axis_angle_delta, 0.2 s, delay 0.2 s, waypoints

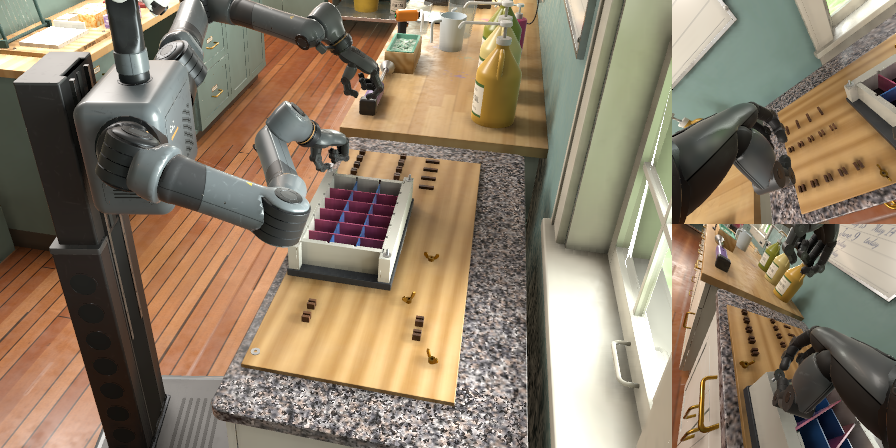R 448 189 105, 16 13 -98, 77 60 20, 4, tips 18 30 108, 25 57 109, 6 45 65, -13 42 58. L 522 363 217, 0 0 -100, -100 10 0, 9, tips 17 -29 108, 25 -64 109, 6 -44 75, -13 -40 67. Base. Camera 474 -1245 874, -1 84 -55, 100 2 0

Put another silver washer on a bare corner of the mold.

right position: 0.1 0.1 -0.5; rotation: -0.69 0.73 0.01 2.2; gripper: 0.0; thumb: 0.0 0.5 -0.2; index: -0.1 -0.5 -0.2; middle: 0.0 0.0 0.0; ring: 0.0 -0.1 0.1
left position: 0.0 0.0 0.0; rotation: 0.46 0.01 -0.89 0.7; gripper: 1.0; thumb: 0.0 0.0 0.0; index: -0.1 0.0 0.0; middle: 0.0 0.0 0.0; ring: 0.0 0.0 0.0
base: 0.0 0.0 0.0
